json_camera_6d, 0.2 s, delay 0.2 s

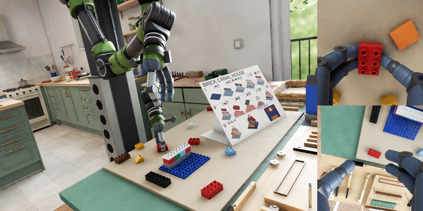R 9 -17 658, 17 95 25, 41 -30 86, 45, tips 0 -32 145, 12 30 146, -12 31 146. L 16 184 1024, 17 95 25, 16 22 -96, 26, tips 0 21 145, 12 -22 146, -12 -22 146. Base. Camera 467, -17 -95 -25
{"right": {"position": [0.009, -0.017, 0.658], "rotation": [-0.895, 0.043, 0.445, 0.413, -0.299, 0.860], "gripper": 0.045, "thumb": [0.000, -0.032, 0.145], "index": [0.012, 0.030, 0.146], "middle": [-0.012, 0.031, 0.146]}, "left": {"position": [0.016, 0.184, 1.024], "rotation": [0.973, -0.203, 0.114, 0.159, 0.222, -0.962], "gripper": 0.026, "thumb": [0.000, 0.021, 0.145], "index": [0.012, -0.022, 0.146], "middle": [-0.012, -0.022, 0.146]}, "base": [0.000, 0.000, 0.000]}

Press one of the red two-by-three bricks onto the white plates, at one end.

{"right": {"position": [0.009, -0.018, 0.658], "rotation": [-0.895, 0.042, 0.444, 0.413, -0.298, 0.860], "gripper": 0.045, "thumb": [0.000, -0.032, 0.145], "index": [0.012, 0.030, 0.146], "middle": [-0.012, 0.031, 0.146]}, "left": {"position": [0.016, 0.178, 1.021], "rotation": [0.970, -0.206, 0.127, 0.172, 0.221, -0.960], "gripper": 0.011, "thumb": [0.000, -0.002, 0.134], "index": [0.012, -0.004, 0.140], "middle": [-0.012, -0.001, 0.138]}, "base": [0.000, 0.000, 0.000]}
